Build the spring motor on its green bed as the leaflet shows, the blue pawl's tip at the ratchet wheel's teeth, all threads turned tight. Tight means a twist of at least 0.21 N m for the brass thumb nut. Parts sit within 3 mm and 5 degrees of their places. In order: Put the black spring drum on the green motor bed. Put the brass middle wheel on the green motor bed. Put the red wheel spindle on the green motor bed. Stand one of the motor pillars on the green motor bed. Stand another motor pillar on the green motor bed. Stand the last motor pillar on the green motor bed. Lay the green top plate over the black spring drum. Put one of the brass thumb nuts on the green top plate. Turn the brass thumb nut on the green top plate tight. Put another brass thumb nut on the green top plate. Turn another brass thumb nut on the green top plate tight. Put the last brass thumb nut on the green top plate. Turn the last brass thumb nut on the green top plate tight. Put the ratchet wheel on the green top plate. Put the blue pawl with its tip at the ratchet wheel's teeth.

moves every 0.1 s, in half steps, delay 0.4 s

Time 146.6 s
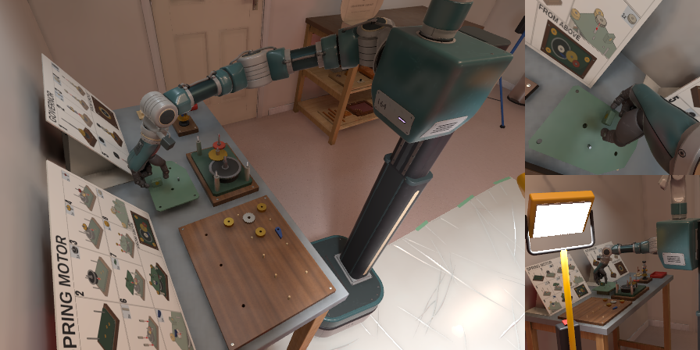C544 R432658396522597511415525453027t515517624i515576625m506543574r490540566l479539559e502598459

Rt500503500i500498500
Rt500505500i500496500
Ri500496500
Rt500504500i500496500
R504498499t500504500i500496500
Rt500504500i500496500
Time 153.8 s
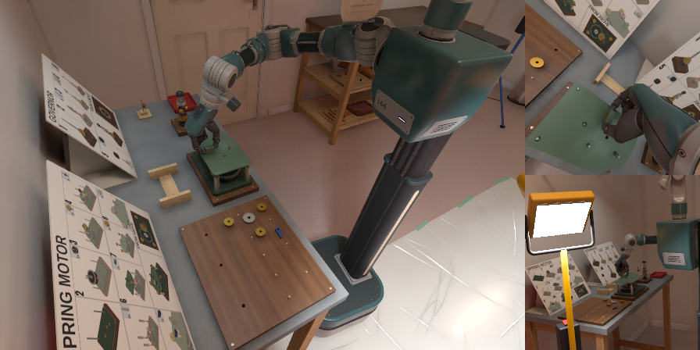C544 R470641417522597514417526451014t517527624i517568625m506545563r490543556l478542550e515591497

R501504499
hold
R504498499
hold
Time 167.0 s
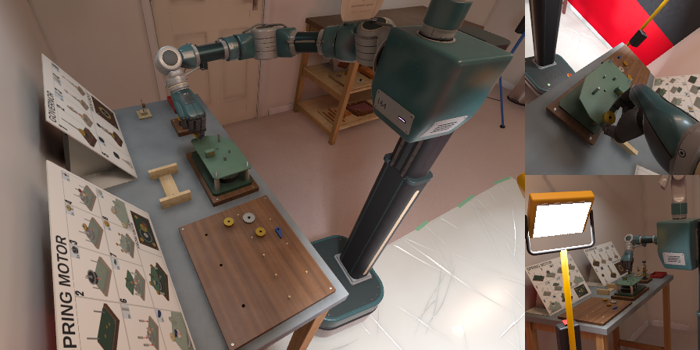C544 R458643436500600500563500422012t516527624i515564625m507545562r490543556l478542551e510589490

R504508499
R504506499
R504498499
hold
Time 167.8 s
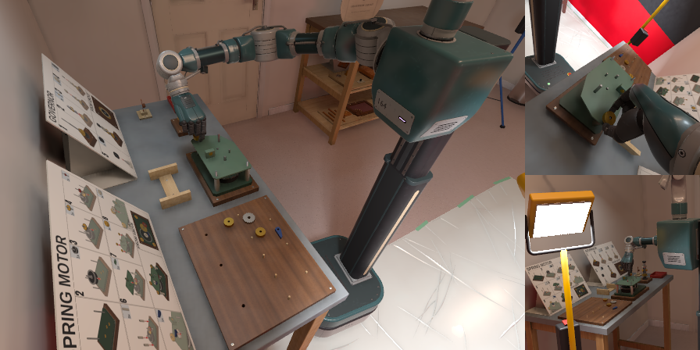C544 R457645436500600500563500422013t516527624i515564625m507545562r490543556l478542551e510590490

R503498500501538501500
R503500500503578500500
R504500501500594500500
R501500501500596500500
R500500500500596500500e551478562
R501500501499596501500
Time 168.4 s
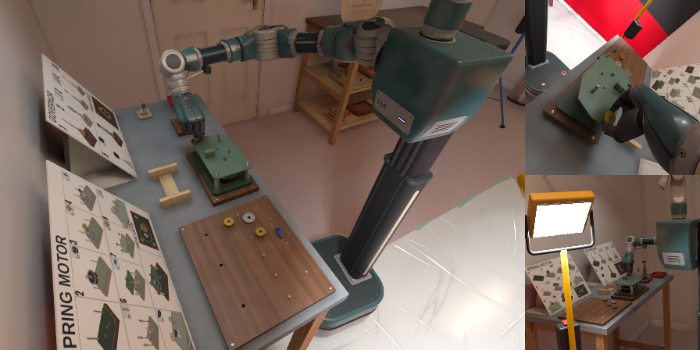C544 R457645436500600501548501412012t516527624i515564625m507545562r490543556l478542551e512590492

R501500501500590503500
R501500501501582501500
R501500501500578500500
R504500501500576500500
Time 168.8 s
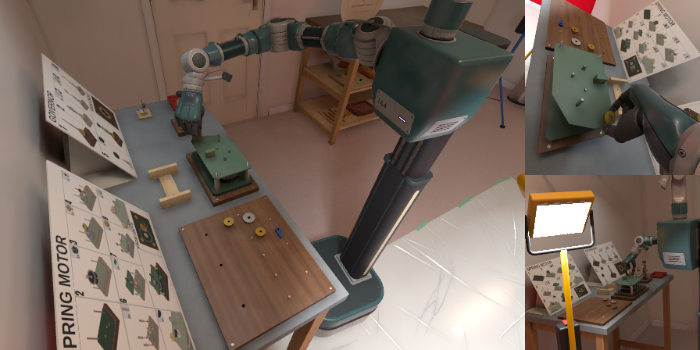C544 R457645436501600501481501402012t515528624i515565625m507545562r490543556l478542551e522587507

R506500500500576500500e506518500
R503500500501584501500
R503500500501586501500
R503498500500558503500
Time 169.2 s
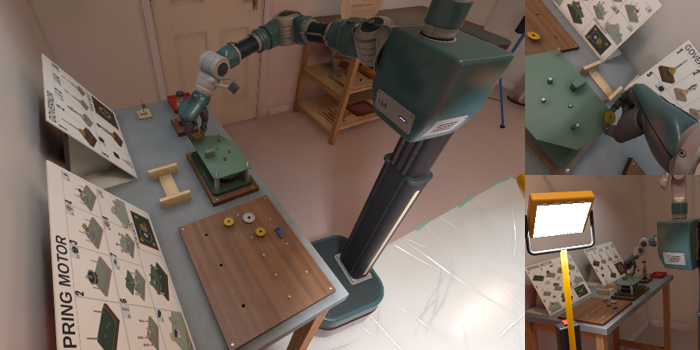C544 R457645436502600500429501430012t516528624i515565625m507545562r490543556l478542551e528583513

R503498500500524500500
hold
hold
Ri502488497m500500501
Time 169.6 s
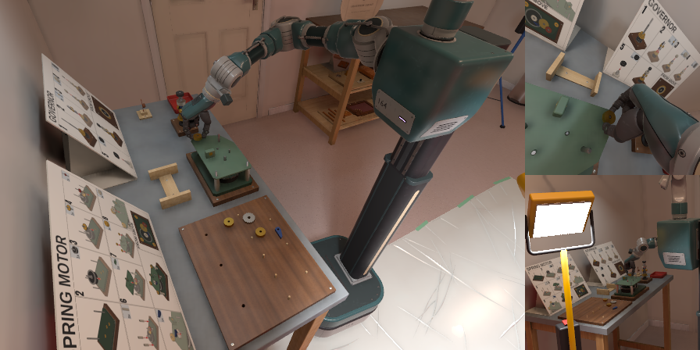C544 R457645437501600500403501474012t516528624i515565625m507545562r490543556l478542551e527588511

Rt500500499i500500499m500500502r500499501l500500501
Rt500495500i500505500r500499502l500499502
Rt496496500i504504500m500500503r500499503
Rt490499500i510501500l501499502
Rt484504500i514496500m500499502r500500502l501500502
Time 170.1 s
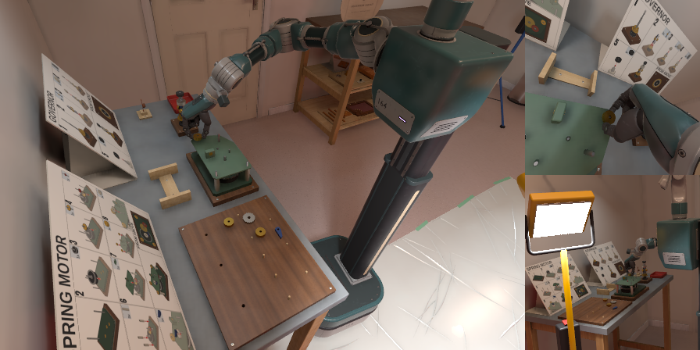C544 R457645437501600499401501485012t516528624i515565625m507545563r490543556l478542551e527589510

Rt485507500i513493500m500500502r500500502
Rt493509500i506492500
Rt503512499i498489498l500500501
Rt510514499i493486497m500500501r500500501
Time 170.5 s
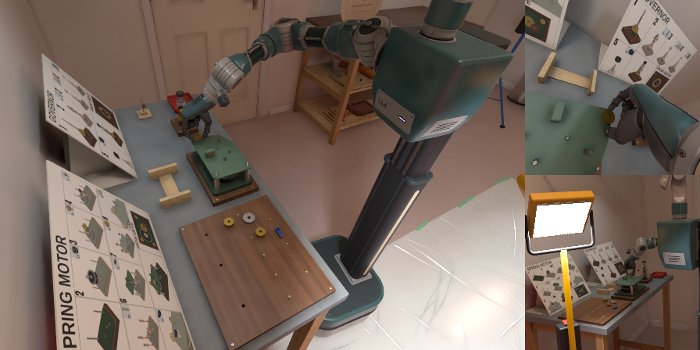C544 R457645437502600500401501485017t510524624i522568625m507545566r490542559l478540553e527589511

Rt512509499
Ri494489496
Rt512508499i494489496
Rt511508498i493489495m500500501
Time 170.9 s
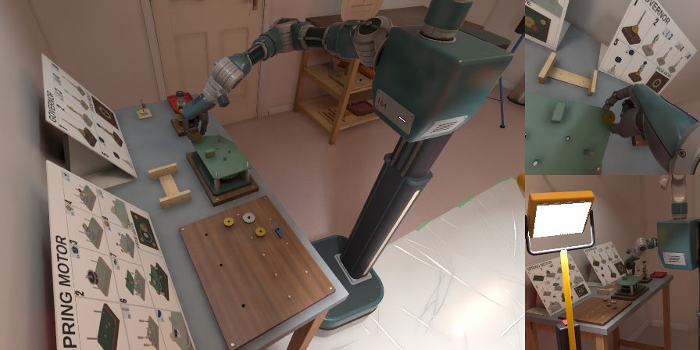C544 R457645437502600499401501485003t501535624i530560625m507545567r490542560l478541555e527589510

Rt512509497i493489495l501500501
Rt512510497i492488495r500500501
Rt512511496
Rt511513496i494487495
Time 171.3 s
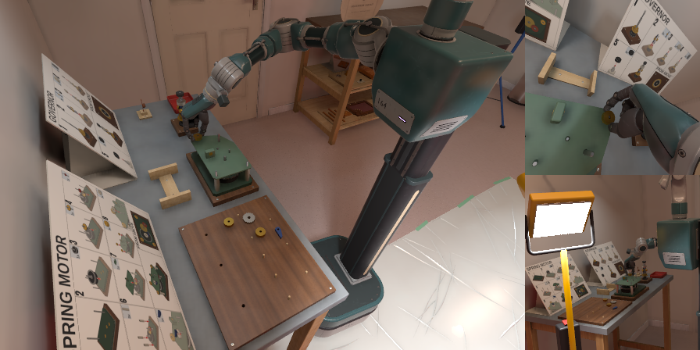C544 R457645437501600499401501485005t504533625i528561626m507545568r490542561l478541555e527589511

Rt510514495
Rt504499500i496500500
Rt502497500i498502500
Rt501495500i499504500
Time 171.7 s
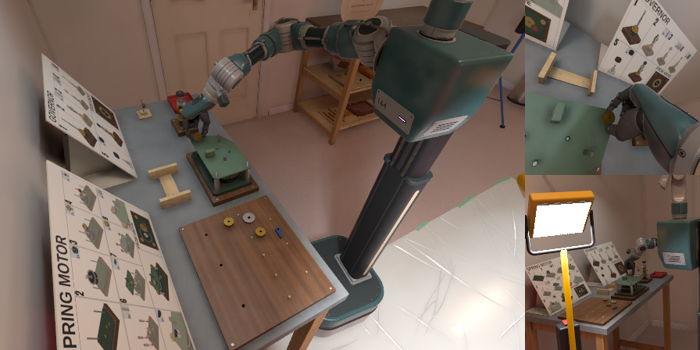C544 R457645437501600499401501485011t511529625i520564626m507545569r490542562l479540556e527589511

Rt499496499i502503499
R501500499t492499500i507501500
Rt486503500i513497500
Rt484507500i514494500
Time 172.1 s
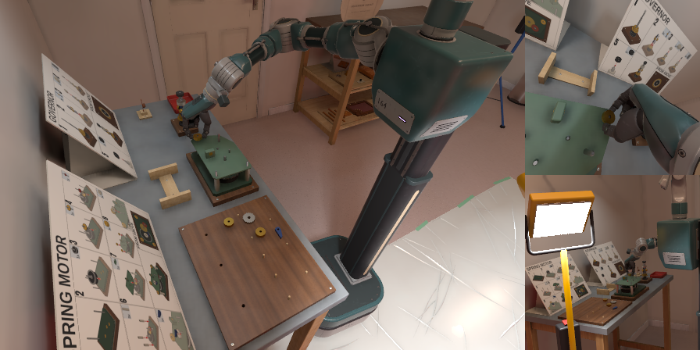C544 R457645437501600499401501485014t515527625i515566626m507545569r490542562l479540556e527589511

Rt490508500i510492500
Rt499510500i501491499
Rt508513499i495487497
Rt511514498i492486496
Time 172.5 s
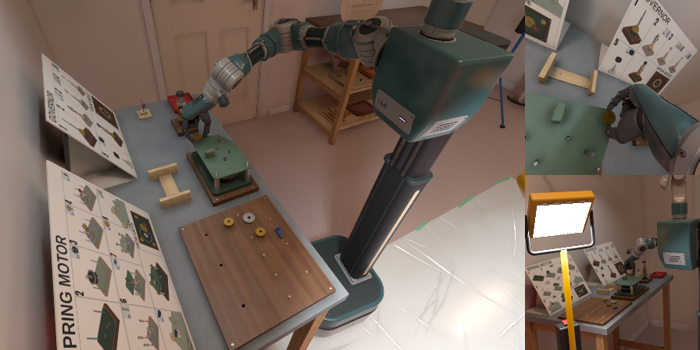C544 R457645437502600499401501485016t506525625i525567625m507545569r490542562l479540556e527589510

Rt512508499i494489496
Ri494490496
Rt512508498i493489495
Rt512509497i493489495
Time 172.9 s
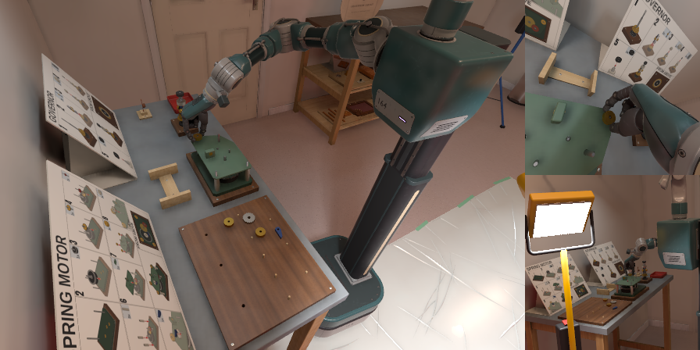C544 R457645437502600499401501485003t501534624i530560625m507545569r490542562l479540556e527589510

Rt513510497i493489495
Rt513511496i494488495
Rt513512496i494487495
Ri495486496
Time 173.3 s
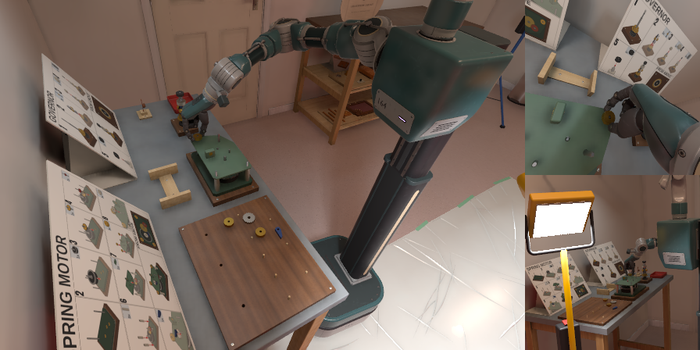C544 R457645437501600499401501485006t505532625i527562625m507545569r490542562l479540556e527589510

Rt509515496i497486496
Rt502499500i497501500
Rt501496500i499504500
Rt499495500i500505500
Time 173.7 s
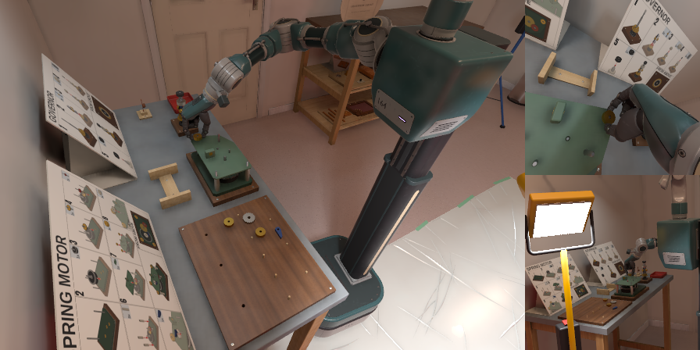C544 R457646437502600499401501485011t513528625i519564625m507545569r490542562l479540556e527589510

Rt495497500i505503500
Rt488501500i511499500
Rt485506500i515494500
Rt487508499i513493499
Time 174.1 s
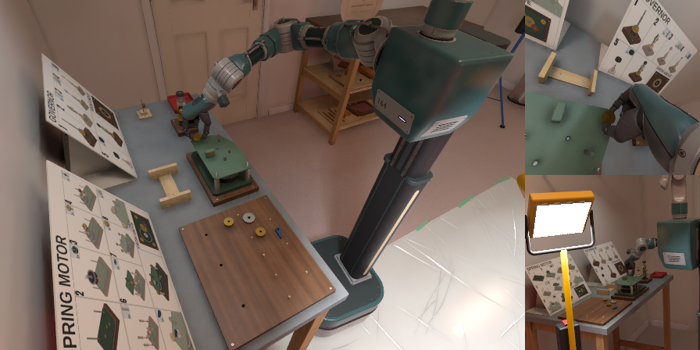C544 R457645437501600499401501485016t516526625i515567625m507545569r490542562l479540556e527589510

Rt495509499i505491499
Rt505512499i497489498
Rt510514498i492486496
Rt512509500i493489497
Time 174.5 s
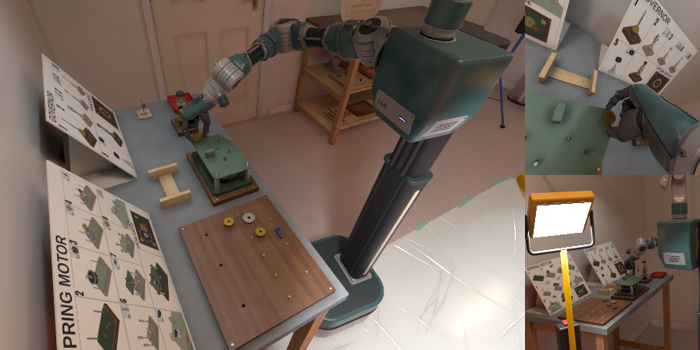C544 R457645437502600499401501485014t503526625i528566626m507545569r490542562l479540556e527589510

hold
Rt512508499i494489496
Rt512509497i493489495
Rt512510497i492489495
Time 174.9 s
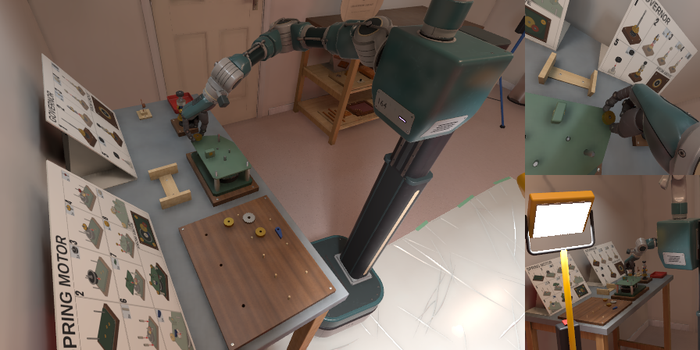C544 R457645437502600499401501485003t501534624i530559625m507545569r490542562l479540556e527589510

Rt512511496
Rt512513496i494488495
Ri495487495
Rt509515495
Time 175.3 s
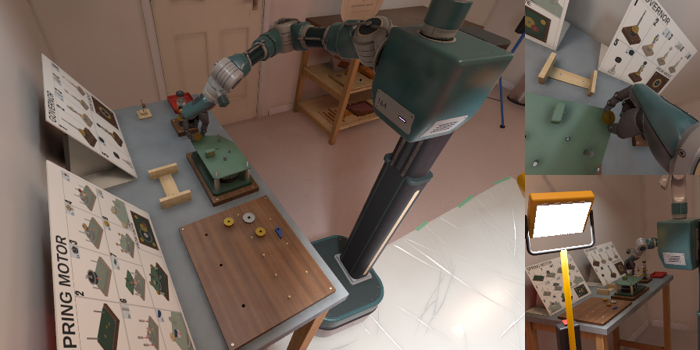C544 R457645437501600499401501485007t506531625i526562626m507545569r490542562l479540556e527589510

Rt503500500i496500500
Rt501497499i498503500
Rt500495500i499505500
Rt498497500i503503500
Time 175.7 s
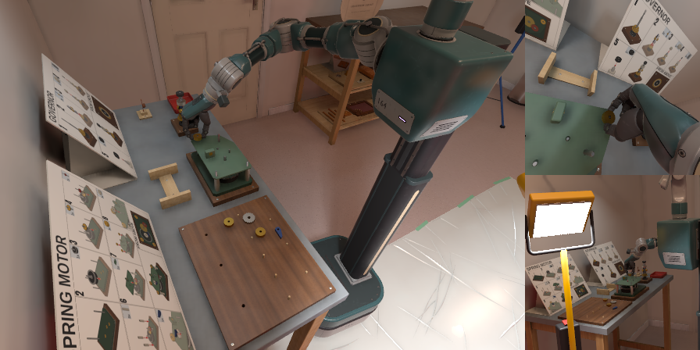C544 R457645437502600499401501485012t514528625i517565625m507545569r490542562l479540556e527589510

Rt492499500i509501500
Rt486504500i514496500
Rt485507500i514493500
Rt491509500i508492500
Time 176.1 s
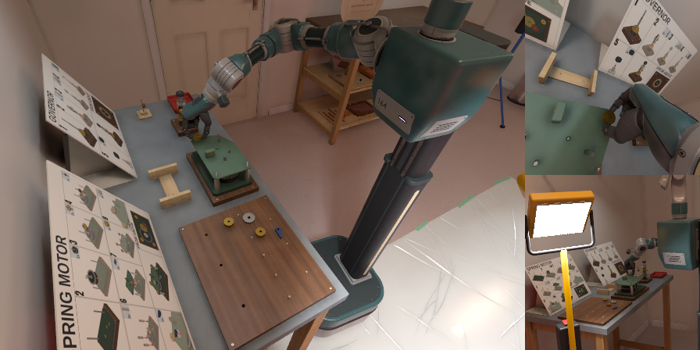C544 R457645437502600499401501485017t515525624i515568625m507545569r490542562l479540556e527589510

Rt501511499i500490498
Rt509514498i494487496
Rt511513498i492486496
Rt511508499i493489497
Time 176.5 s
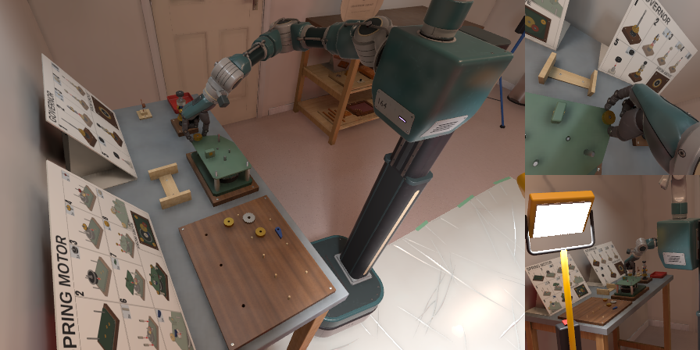C544 R457645437502600499401501485012t501528625i530564625m507545569r490542562l479540556e527589510

Rt512507499
Rt512508498i493489495
Rt512509497i493489495
Rt513510497i493489495
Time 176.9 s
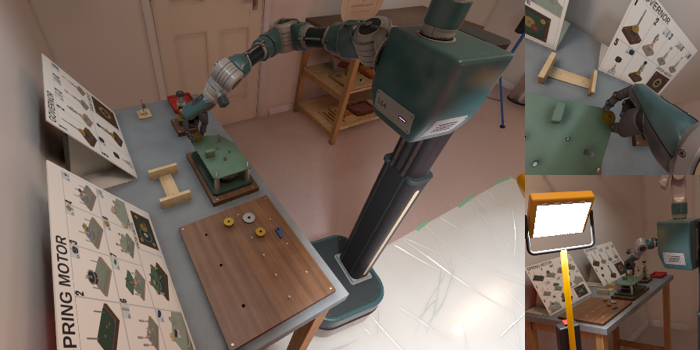C544 R457646437502600499401501485003t502535624i529560625m507545569r490542562l479540556e527589510

Rt513511496i494488495
Rt512513496i495487495
Rt511514496i496486496
Ri498486496
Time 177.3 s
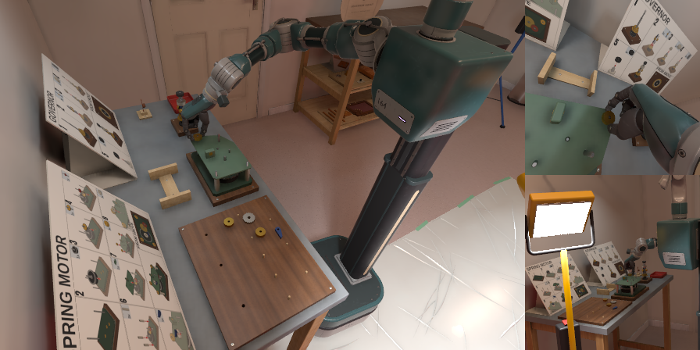C544 R457645437501600499401501485008t506531624i524563626m507545569r490542562l479540556e527589510

Rt503498500i498502500
Rt501495500i499504500
Rt499495500i501504500
Rt494498500i506502500
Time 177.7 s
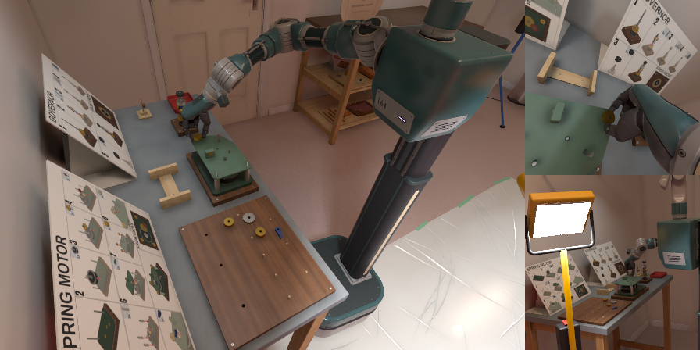C544 R457646437501600500401501485012t514528625i516565626m507545569r490542562l479540556e527589510

Rt487502500i512498500
Rt485506499i515494499
Rt488508499i511493499
Rt497510500i503491499
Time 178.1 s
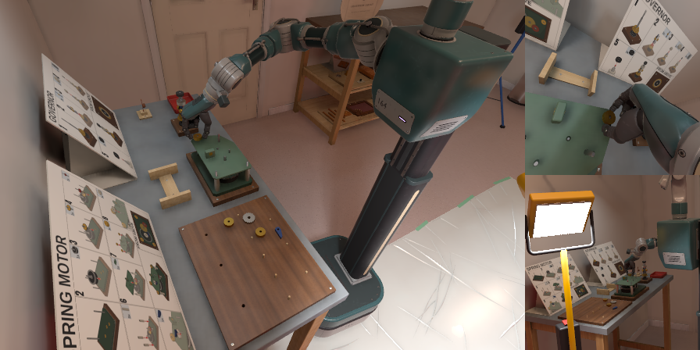C544 R457645436502600499401501485018t515524625i515569626m507545569r490542562l479540556e527589510

Rt506512500i496488498
Rt511514498i493486496
Rt512509499i493489497
hold
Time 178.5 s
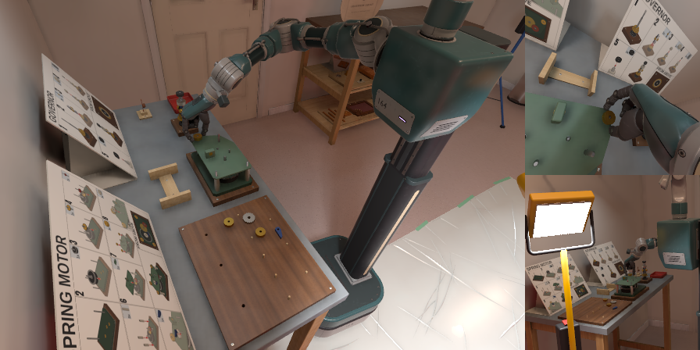C544 R457645437502600499401501485009t499530624i531563625m507545569r490542562l479540556e527589510

Rt512507499i493490496
Rt512509497i493489495
Rt513509497i493489495
Rt513511496i494488495
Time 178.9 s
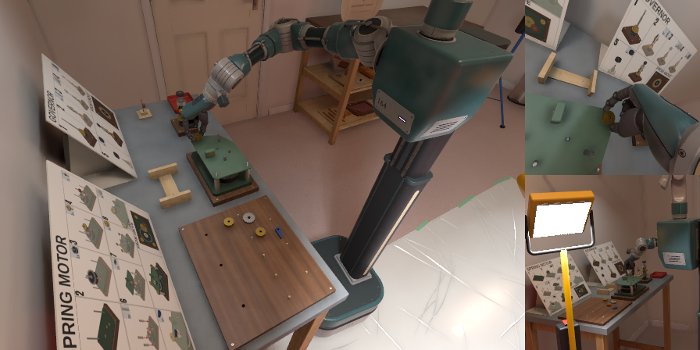C544 R457645437501600499401501485003t502534624i529560626m507545569r490542562l479540556e527589510

Rt512512496i494487495
Rt511514496
hold
Rt504499500i498501500
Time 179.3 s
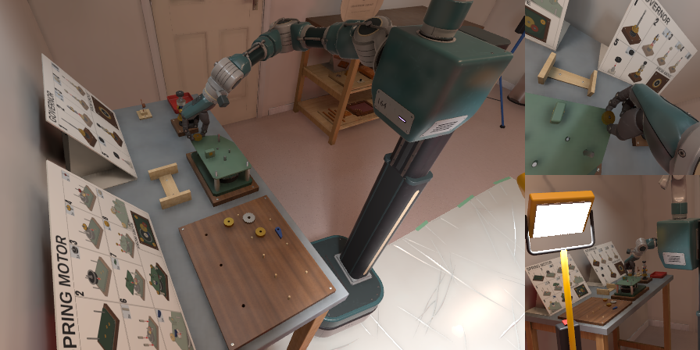C544 R457645437501600499401501485009t507530625i523563626m507545569r490542562l479540556e527589510

Rt502496500i499504500
Rt501495500i500505500
Rt497497500i504503500
Rt490500500i510500500
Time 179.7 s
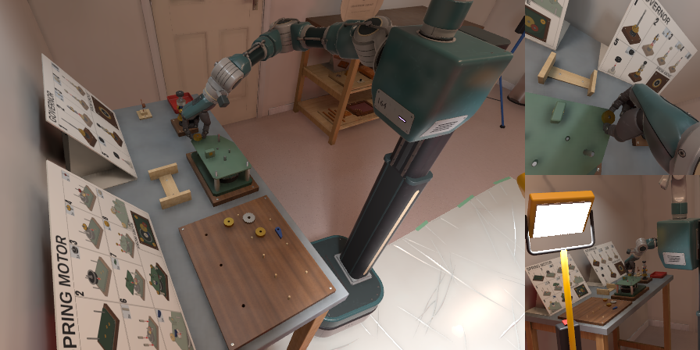C544 R457646437501600500401501485012t515528625i516565625m507545569r490542562l479540556e527589510

Rt485505500i514495500
Rt485508500i513493500
Rt493509499i506492499
Rt503512499i498489498
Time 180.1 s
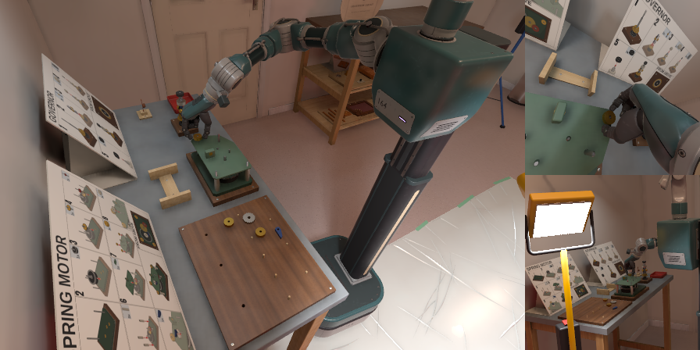C544 R457645436502600499401501485018t516524625i516569625m507545569r490542562l479540556e527589510

Rt510514498i493486496
Rt512509499i493488497
Rt512508499
Ri494490496
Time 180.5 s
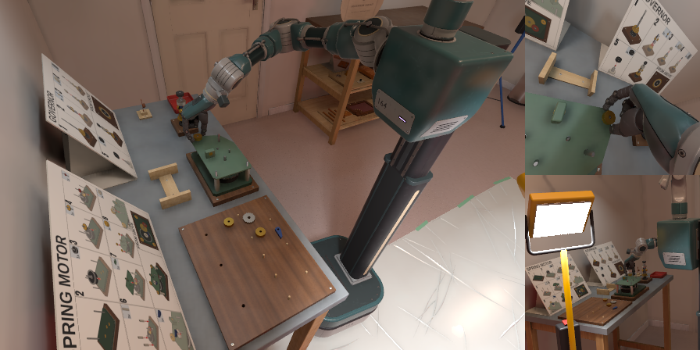C544 R457645437502600499401501485007t499532625i531562625m507545569r490542562l479540556e527589510

Rt512509498i493489496
Rt512509497
Rt513510496i493489495
Rt513512496i494488495
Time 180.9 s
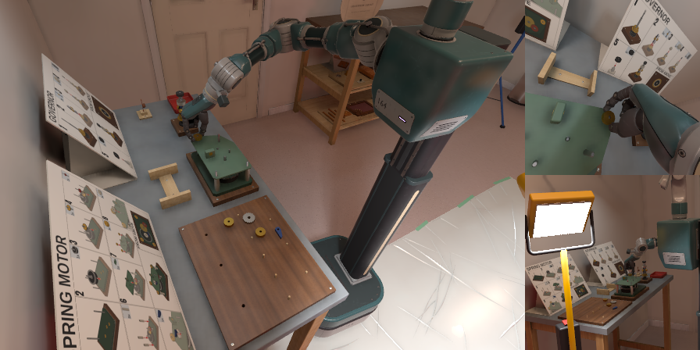C544 R457645437501600499401501485004t503533625i529560626m507545569r490542562l479540556e527589510

Ri494487495
Rt511514496i496487496
Rt505499500i495501500
Rt504497500i498503500
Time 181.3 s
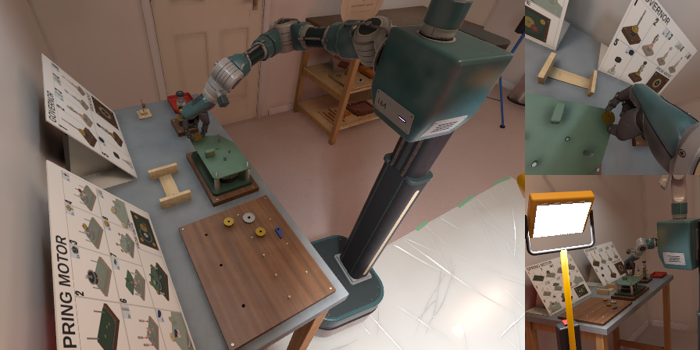C544 R457645437501600499401501485009t508530624i523563626m507545569r490542562l479540556e527589510

Rt502495499i499504499
Rt499497499i502503499
Rt492499500i507501500
Rt486503500i513497500
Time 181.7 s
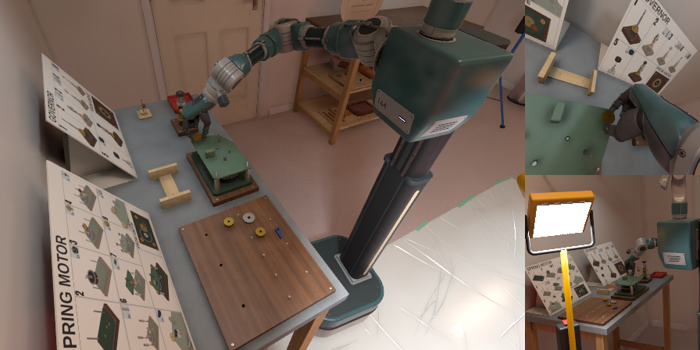C544 R457645437501600499401501485013t515527625i515566626m507545569r490542562l479540556e527589510

Rt485507500i515494500
Rt490508500i510492500
Rt499510500i501491499
Rt507513499i494487497
